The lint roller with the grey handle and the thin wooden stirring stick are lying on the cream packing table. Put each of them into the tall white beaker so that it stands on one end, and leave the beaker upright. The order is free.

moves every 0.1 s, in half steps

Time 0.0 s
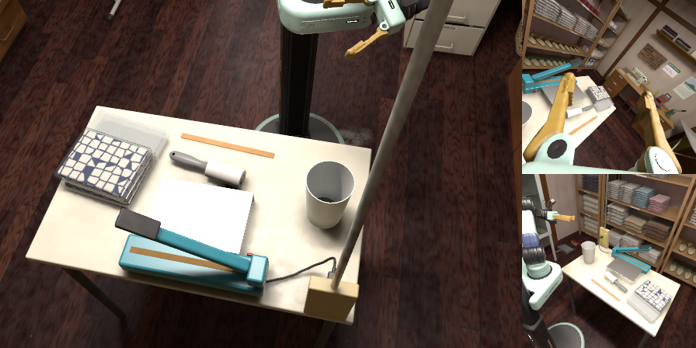C560 R533671429407507464464463586100e556641481

hold
R500504500
R500514500e500516500
R500530500e500532500
R500542500e500542500
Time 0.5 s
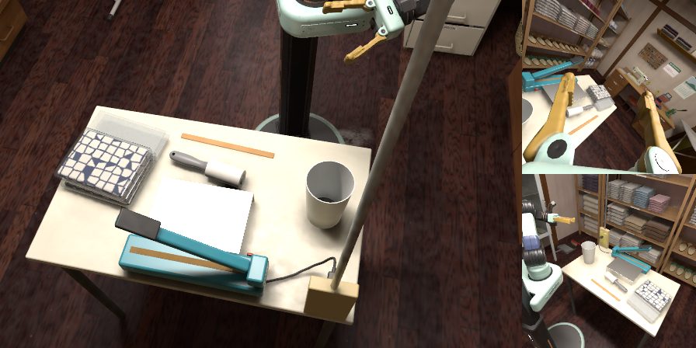C560 R533675429407507464464463586100e556644481

R500552500e502546498
R498552500e502546498
R498546500e500544500
R500544500e500544500
R500542500e500544500
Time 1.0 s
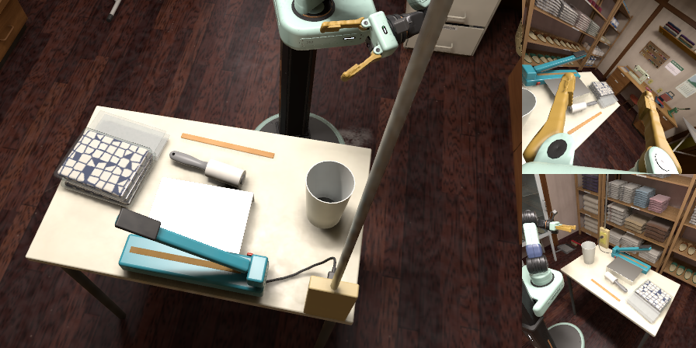C560 R533687429407507464464463586100e557656481

R500542500e500542500
R500542500e500542500
R500542500e500542500
R498540500e498542500
R498532500e496540504
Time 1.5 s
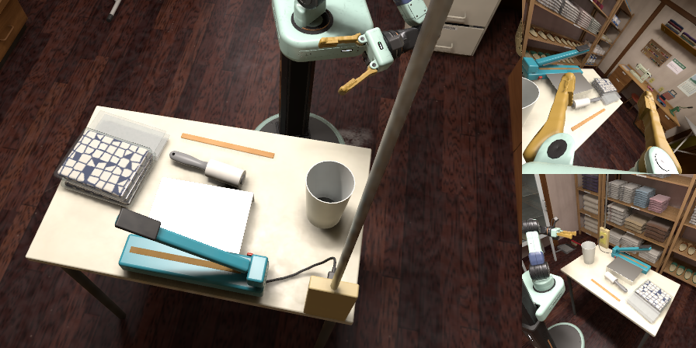C560 R533699429407507464464463586100e557667481

R500520500e496528504
hold
hold
hold
hold
R496506500498502498500
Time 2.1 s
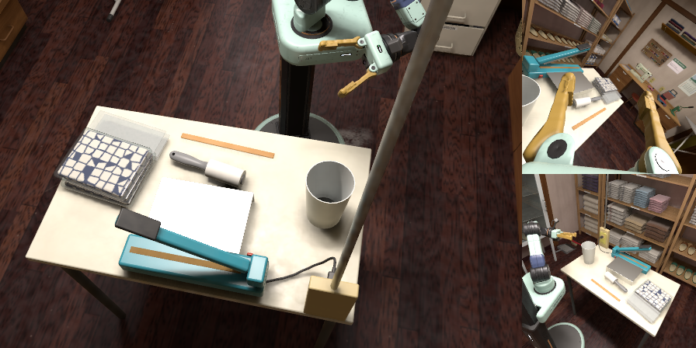C560 R533701429407507464464463586100e556671481

R492510498496504494500
R484518495493508490500
R476526493491512485500
R469536488487516479500
R463542486483520475500
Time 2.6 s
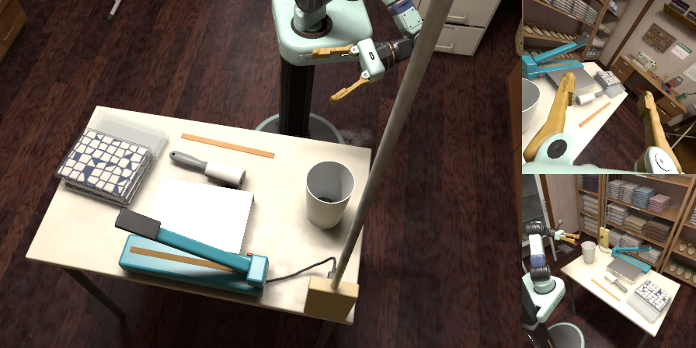C560 R528706427405515472469473591100e555672478

R457548484481522473500
R455550482481522473471
R453550480481522473500
R451552479481522473500
R449554479481522473500
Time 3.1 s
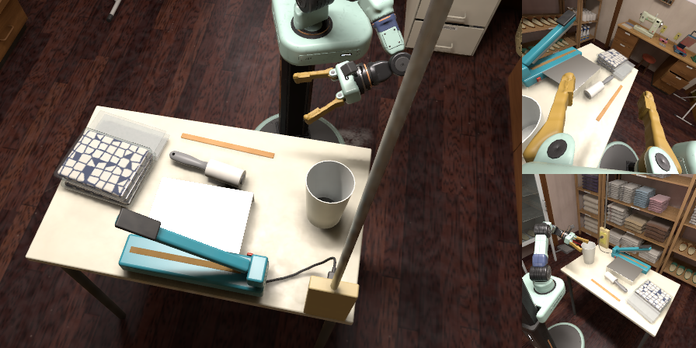C560 R516719423407534488485495599097e550676470

R449556477481520473500
R447556477481520473500
R447558477481520473500
R447562477481522473500
R445566477479522473500
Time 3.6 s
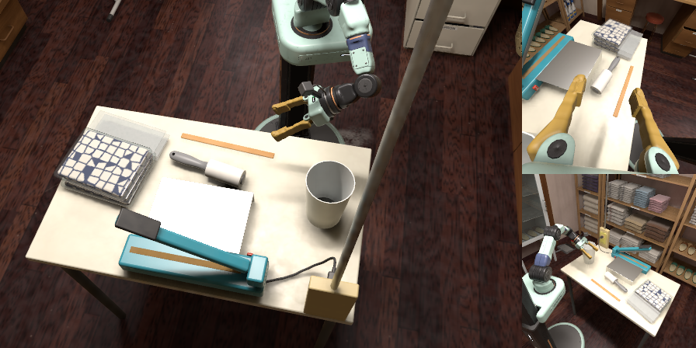C560 R502734417416554499507513599071e541681463

R445570477479520473500
R445574479481520473500
R447578481481518473500
R449582485483518475500
R458574490487514481500
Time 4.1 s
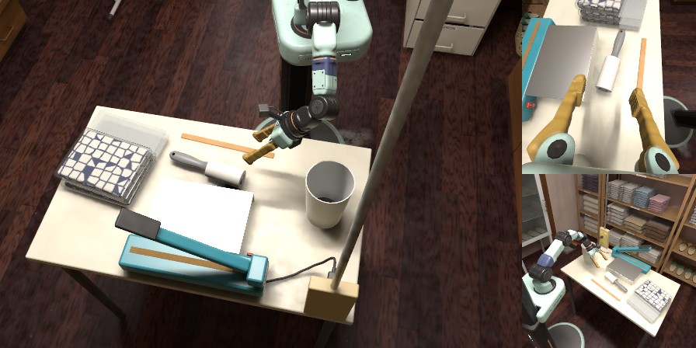C560 R487754412431572503530525592071e529690456

R468562494491510487500
R480544497492504492500
R488526497
R496512500498500498500
hold
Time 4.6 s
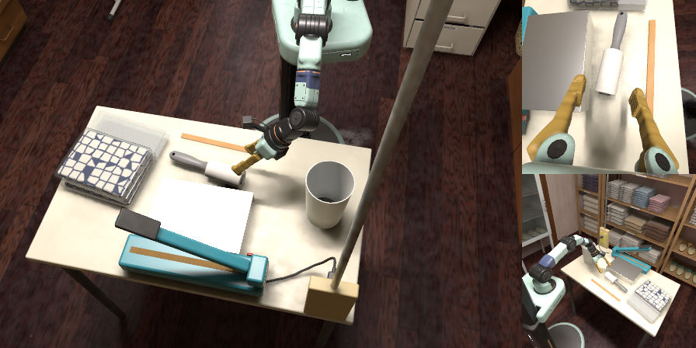C560 R482765411436577502536528589071e525695455

R500502500
hold
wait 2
R494514498
R486530497
R476552499
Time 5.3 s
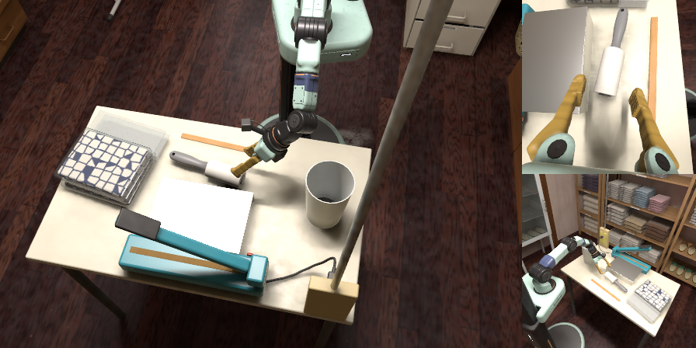C560 R481768411437577502537528589071e524698454

R470564498
R474558499500500500500
R482544499
R490526499
R494514500
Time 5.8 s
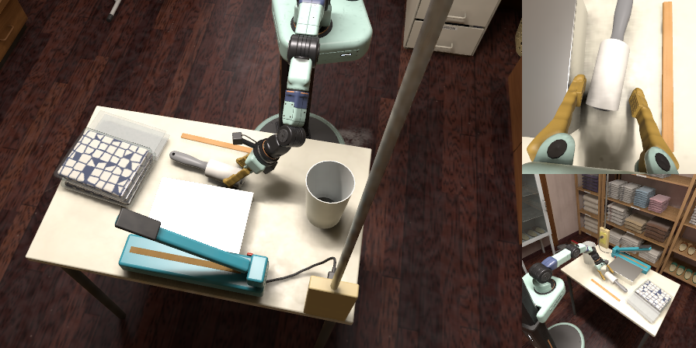C560 R475781411437577503537527589071e520710453

hold
R498502500
hold
R500500500500500500469
hold
hold
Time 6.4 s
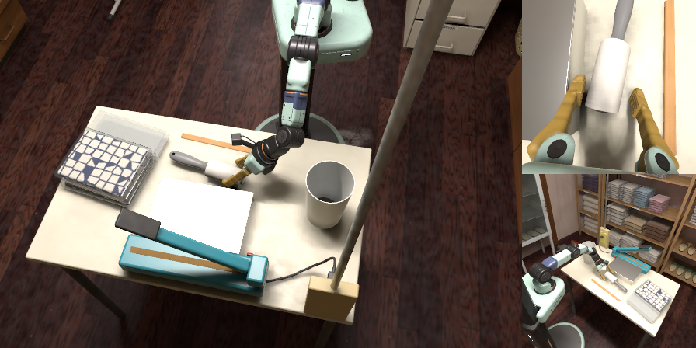C560 R475782411437577502537527589070e520710453

hold
hold
hold
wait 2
R500488500
R500474500
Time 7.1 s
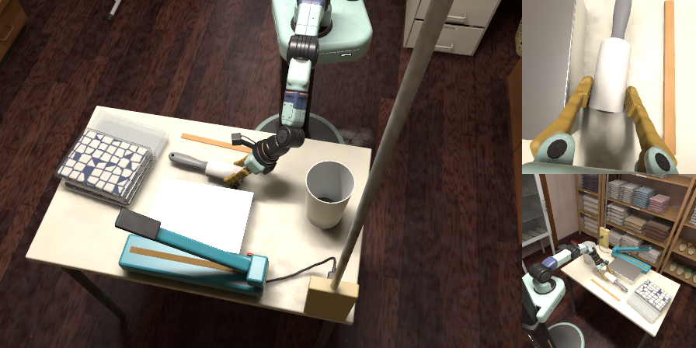C560 R475781411437577502537527589050e520710453

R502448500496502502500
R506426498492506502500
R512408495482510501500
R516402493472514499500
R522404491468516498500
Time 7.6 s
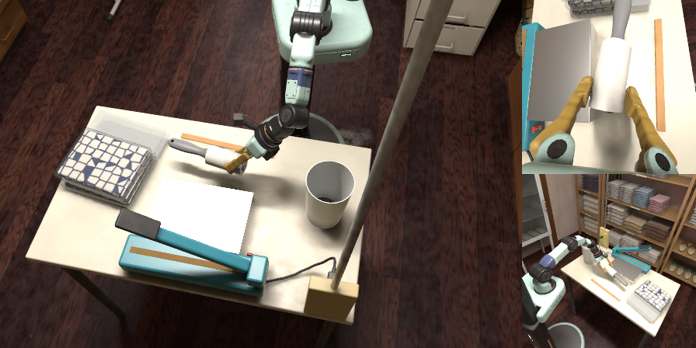C560 R476764410437577497541536584050e522692456

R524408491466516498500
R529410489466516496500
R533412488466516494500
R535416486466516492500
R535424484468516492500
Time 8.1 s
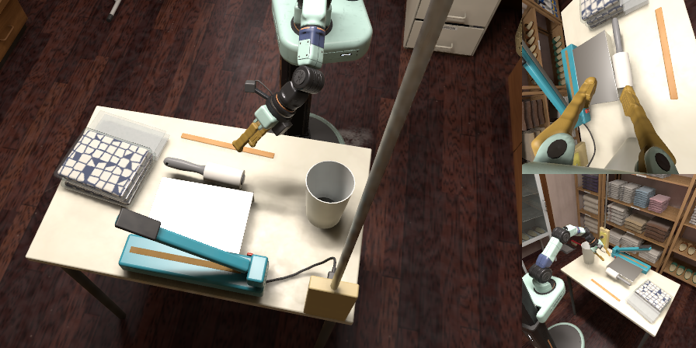C560 R485738407438576481555559560040e526676466

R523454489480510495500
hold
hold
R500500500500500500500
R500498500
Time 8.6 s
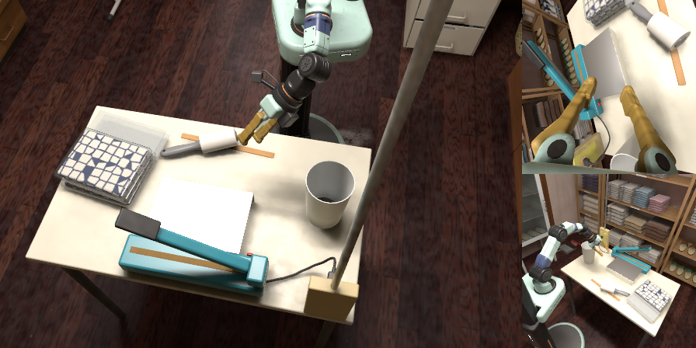C560 R488732405439576477559562552040e527673468

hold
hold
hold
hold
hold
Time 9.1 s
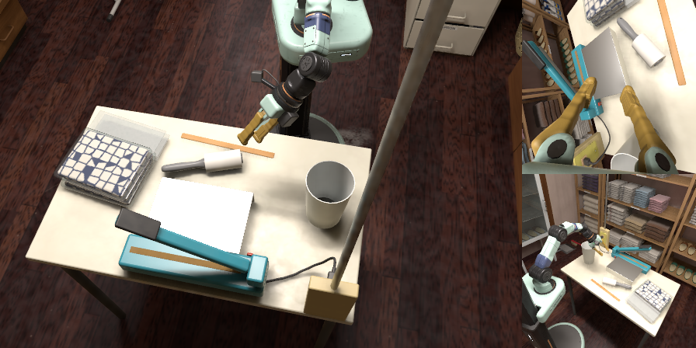C560 R488731405439576477559563552040e527673468

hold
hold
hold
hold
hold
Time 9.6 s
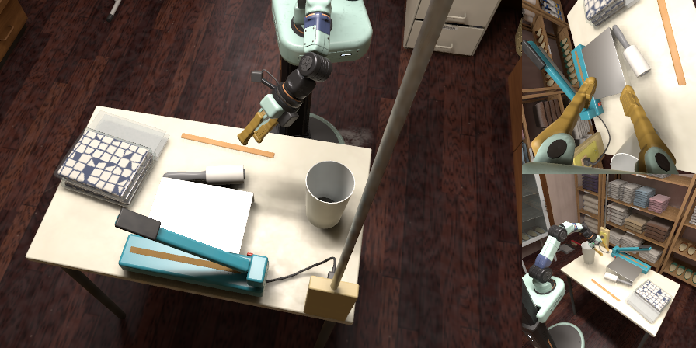C560 R488731405439576477559563552040e527673468

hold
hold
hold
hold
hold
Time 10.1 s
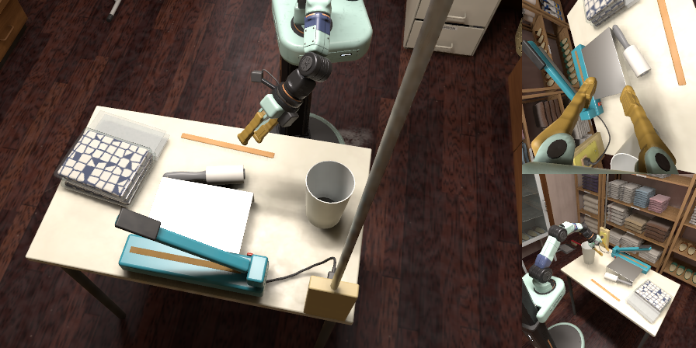C560 R488731405439576477559563552040e527673468

hold
hold
R500504502504496500500
R498510502508492500500
R496518504516486503500
R496526506522480503500
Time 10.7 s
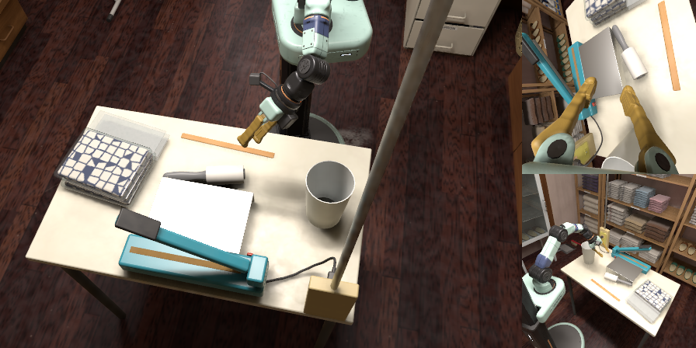C560 R487734406440577479553559561040e527674467

R496532508526476503500
R495536510528474503531
R495538510530474504500
R495538510530474504500
R495540510530474504500
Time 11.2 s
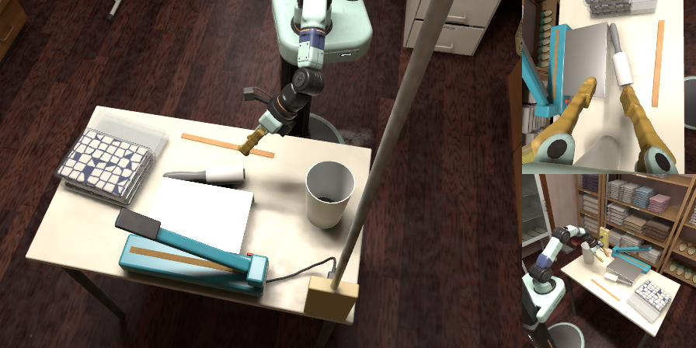C560 R486744408442580485535541585046e526677464

R495542512530474504500
R493544512530474504500
R491544512530474504500
R491548510528474503500
R489550509528474503500
